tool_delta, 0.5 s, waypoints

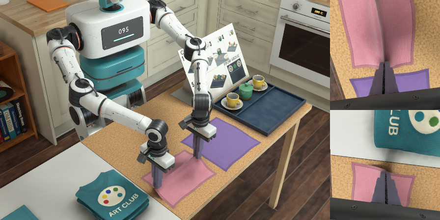R -21 1110 1006, 0 100 0, -71 0 71, 2. L 138 1109 1163, 0 100 0, -71 0 71, 2. Base. Camera 1931, 0 61 80, 100 -1 0

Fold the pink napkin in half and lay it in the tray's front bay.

R500500450500500499499 L504496450500500498501 B500500500
